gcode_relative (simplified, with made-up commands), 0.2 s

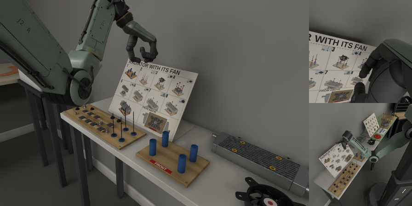R 289 545 285, 0 0 -100, 95 32 0, 3, tips 23 41 129, 24 72 131, 8 52 90, -13 48 79. Base. Camera 384 -228 445, -5 92 -39, 100 7 4

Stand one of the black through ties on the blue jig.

G91 G1 X-1.0 Y-0.1 Z-0.2 A0.0 B0.0 C0.0 S2.9
